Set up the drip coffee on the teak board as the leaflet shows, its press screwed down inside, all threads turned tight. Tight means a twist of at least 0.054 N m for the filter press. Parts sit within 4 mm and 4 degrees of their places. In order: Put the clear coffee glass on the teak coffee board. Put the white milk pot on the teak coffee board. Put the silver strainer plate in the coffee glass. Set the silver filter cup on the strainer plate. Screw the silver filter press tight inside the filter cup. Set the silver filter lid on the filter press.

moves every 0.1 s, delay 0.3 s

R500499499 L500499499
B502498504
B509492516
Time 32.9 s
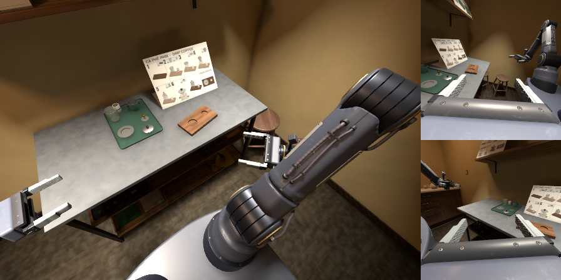C552 R529630343404507526526492596110e575551311 L396620300575507566566488426110e385554226

R501500500 L501500500 B518484531
B526477545
B533472557
B539468567
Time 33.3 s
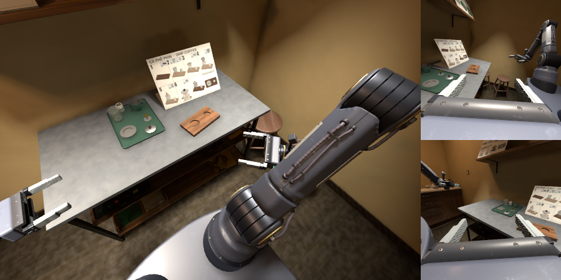C552 R529630344404507526526492596110e576551310 L395620300575507566566488426110e385555228

B542465573
B542465573
B542466572
B538469565
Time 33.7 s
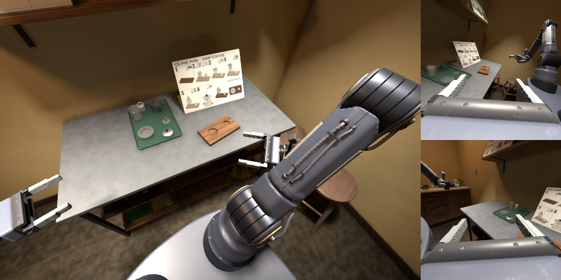C552 R529630343404507526526492596110e575551312 L396620300575507566566488426110e385555227

B532472557
B524478544
B517485530
B508494513
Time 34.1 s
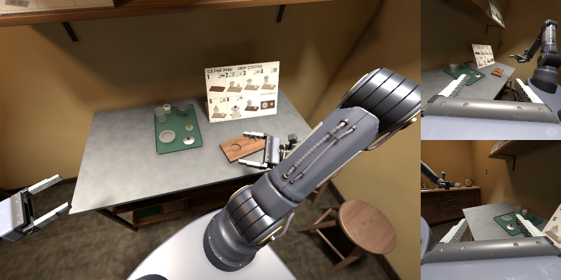C552 R529630343404507526526492596110e575551311 L396620300575507566566488426110e385554226

hold
hold
hold
hold
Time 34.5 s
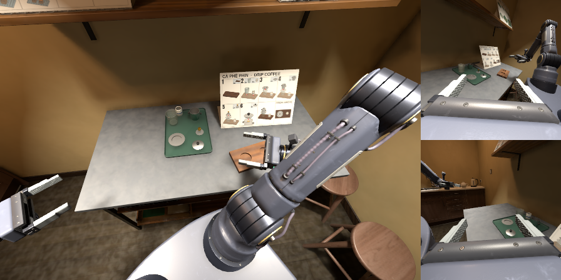C552 R529630343404507526526492596110e575550310 L396620299575507566566488426110e385554225

hold
hold
hold
R493502506499501499500 L507500501500500501500
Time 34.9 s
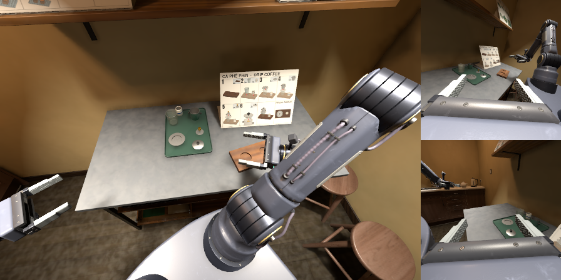C552 R529630343404507526526492596110e575551311 L396620300575507566566488426110e385554226

R485505515499501497500 L515502504499501502500
R476508525498502496500 L524503507499502503500
R470510532497503494497 L530504509498502505495
R465512536496503493500 L536505511498503506500
R465512537496504492494 L539506512497504506490
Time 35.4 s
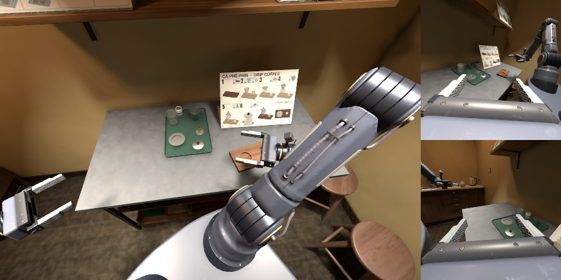C552 R526631346404509527526493596110e575551312 L399621301575508566566489426110e386554227

R464513538496504492500 L540506513497504507500
R464513538496504491500 L540506512497504508491
R464513538496505491500 L540506512497504508500
R465512538495505490495e491507518 L540506512497504508495
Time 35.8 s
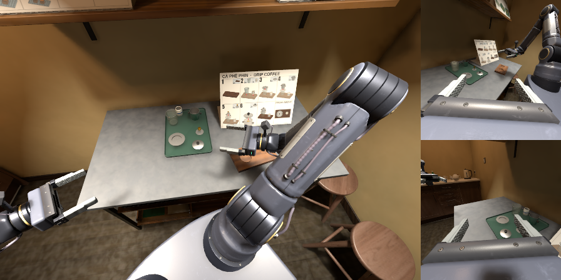C552 R514636359406518529529495596104e571551318 L411623305577515563564491424110e389550229

R465512538495505490500e490509520 L539506512497503508500
R465512538495505491497e486510523 L539506512497504508495
R465513538496505491500 L539506512496504507500
R465512538496505490500 L539506512497504507496
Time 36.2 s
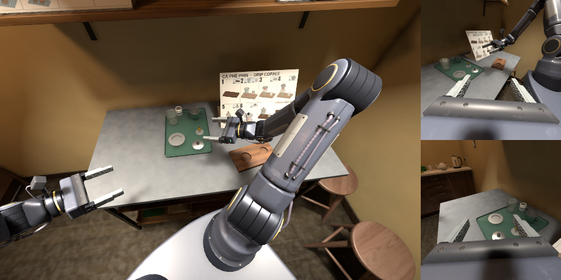C552 R499642375411531533534497594099e567554326 L428626311578526557560494420090e394547232

R464512538496505490500 L540505512497504508500
R464512538496505491495 L540505512497503508497
R465513538496504491500 L539505511497503507500
R464513539496504491500 L537505511498503506500
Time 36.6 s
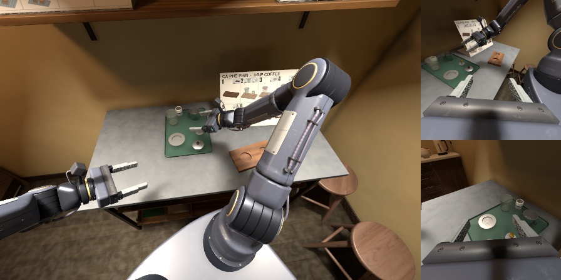C552 R482648394419546536540499592096e560559336 L447629317578538550555497417081e398545238

R464514539496504491500 L532504510498503505500
R466515536496504492500 L526504507498502504500
R468516532497504494500 L519502505499501503500
R472516528498503495497 L513501503500501502500
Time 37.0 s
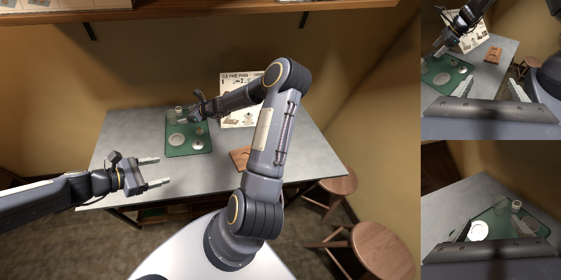C552 R467654410427559536545500589091e544564346 L463631322575548545551499414078e403544246

R480514520 L507500501
R486511512
R494507505 L501499499
hold
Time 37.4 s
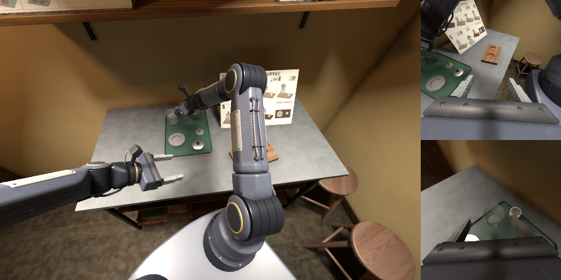C552 R454661424435567536549501587091e522570352 L472633325574553542549500413078e407545251

hold
hold
hold
hold
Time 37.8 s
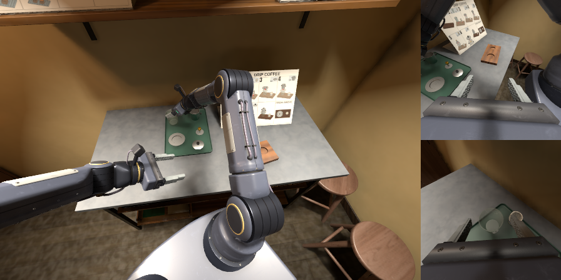C552 R450664428436567536549500587088e517574354 L473633325574553542549500413078e407545252

hold
R500499498 L500499498
R500498498
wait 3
R495509501500500499500
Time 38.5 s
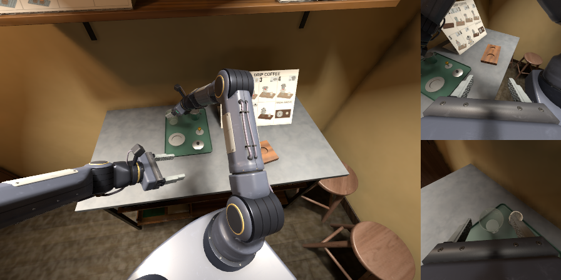C552 R450664428436567536549500587088e517574354 L473633325574553542549500413078e407545251

R491519503
R487527505
R488529506
R490523505501501500500
R493515503
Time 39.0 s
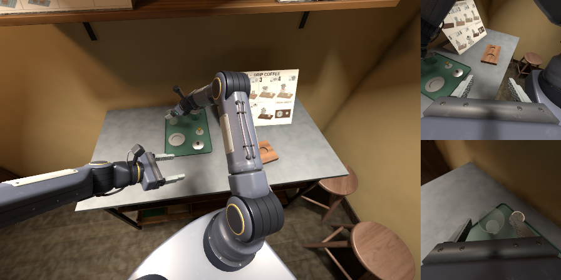C552 R448668428436568536549500587088e515577355 L473633325574553542549500413078e407545252

R497506501
R499502499
hold
R500499499500500500473
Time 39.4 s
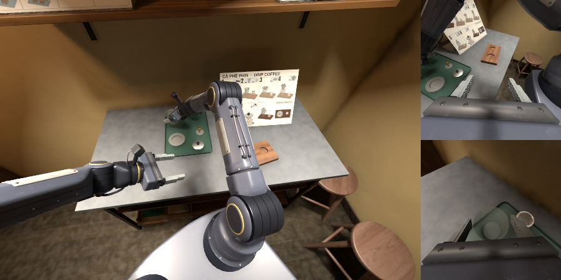C552 R444678431436568537550500587088e512586359 L473633325574553542549500413078e407545251

hold
hold
R500498498
hold
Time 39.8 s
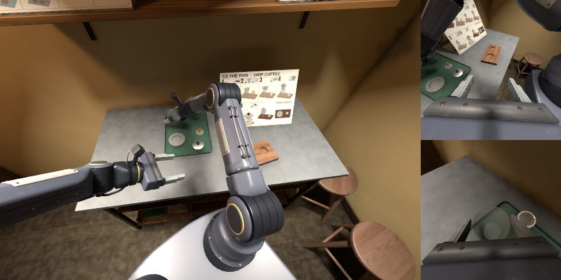C552 R443679431436568537550500587087e511587359 L473633325574553542549500413078e407545251

hold
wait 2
R501487499
R505476497
R518470488
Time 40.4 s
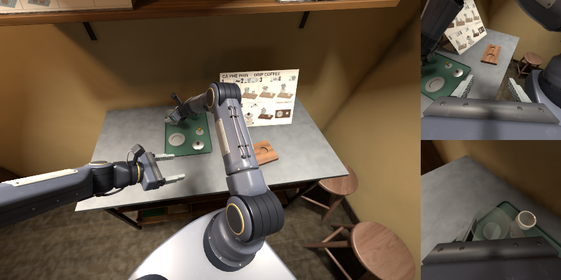C552 R443679431437568537550500587064e511587359 L473633325574553542549500413078e407545251

R532472478500501500500
R542476474500502500500
R546480471500502500500
R547483470500502500500
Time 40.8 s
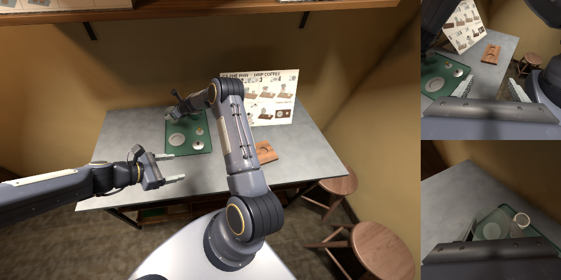C552 R445673430437568537550499587064e514580356 L473633325574553542549500413078e407545251

R548485469499502500500
R548487469499502500500
R549489468500502500500
R548492469500502500500
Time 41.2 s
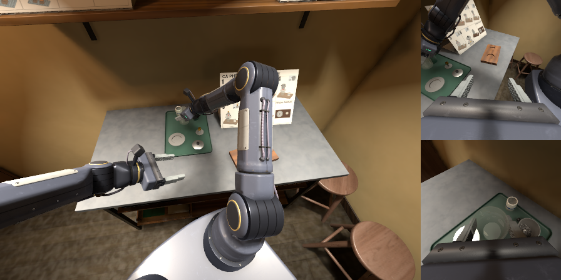C552 R465663418438568540553499585064e534567350 L473633325574553542549500413078e407545251

R549495469500503500500
R548497468500503500500
R549500468500503500500
R549502469500503500500
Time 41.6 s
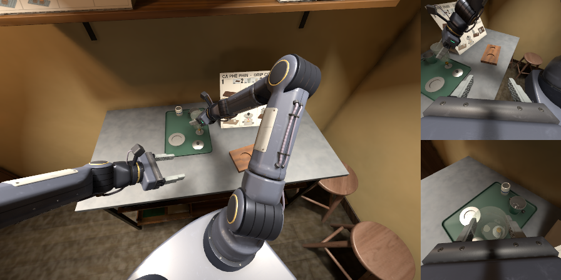C552 R485658405439568541556499583064e551559340 L473633325574553542549500413078e407545252

R549504469
R549507468500502500500
R548509468500503500500
R547511470499503500500
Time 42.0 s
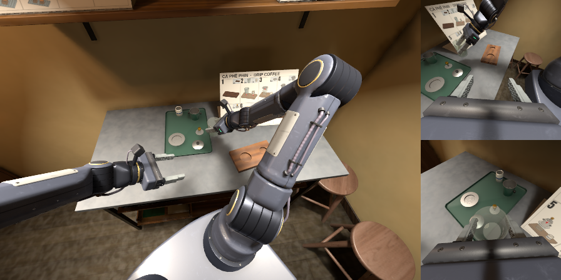C552 R505658392441568544560499580064e562553329 L473633325574553542549500413078e407545252

R546513471499502500500
R544516472500502500500
R537517475
R525516483500501500500
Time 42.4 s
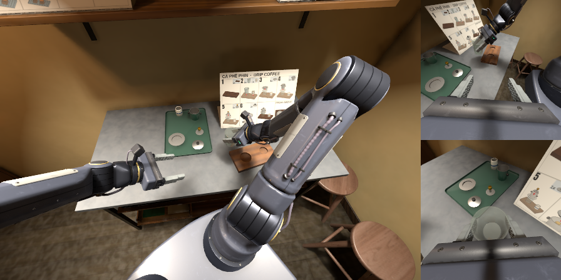C552 R525662380443568546563499578064e567551321 L473633325574553542549500413078e406545252

R515515490
R506509495
R502503497
hold
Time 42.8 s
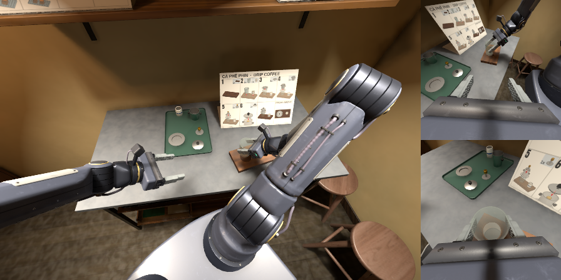C552 R540669370444568548564500577064e573554320 L472633325574553542549500413078e406545252

R500499499
L500499498
hold
hold
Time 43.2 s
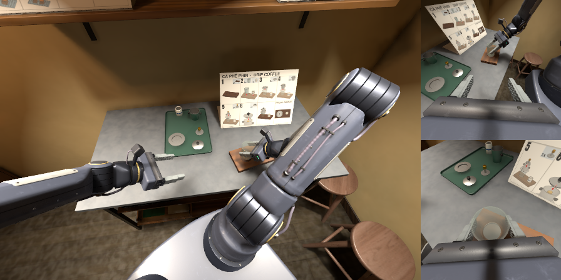C552 R542672369444568547564499577064e575556320 L472633325574553542549500413078e406545252

R499502498
R499505498
R499507498
R500507499
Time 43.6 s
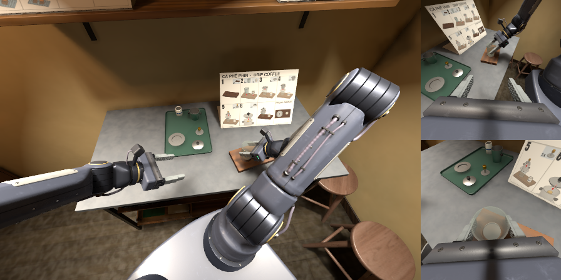C552 R542672369444568548564499577064e575556320 L472633325574553542549500413078e406545252

R500506499
R500506498
R500504498
R500502499
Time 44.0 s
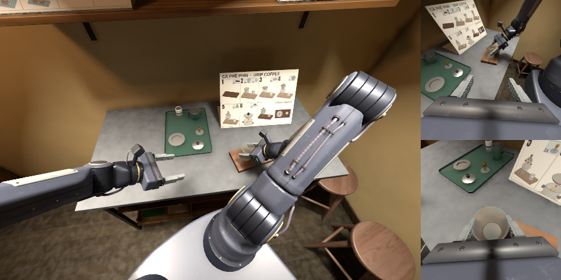C552 R542675369444568547564500577064e577559322 L472633325574553542549500413078e406545252

R500501499
Re503502498
hold
hold
